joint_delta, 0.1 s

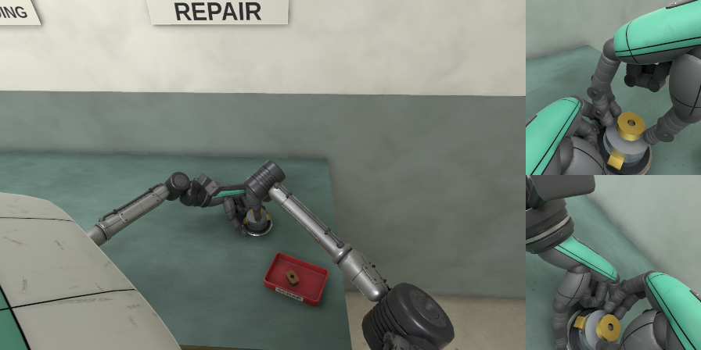R joints 62 30 -56 90 37 -73 38, 612 -91 63, 1 -1 -100, 98 18 1, 33, tips 14 23 125, 24 70 125, 6 70 125, -9 40 59, -21 40 54. L joints 69 8 -64 41 107 -49 -11, 614 -80 13, -37 -60 -71, -85 53 0, 46, tips 15 -8 125, 15 -94 126, 6 -45 63, -10 -43 56, -22 -41 51. Torso joints 240. Base. Camera 41 -168 687, 75 8 -66, 8 -100 -2

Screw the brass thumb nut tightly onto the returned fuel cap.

R507522510470636568280501t500500500m500500500r500500504l500500501 L500499500498500501499485t500475497i502526500m500500501r500500500l500500500 B500500500
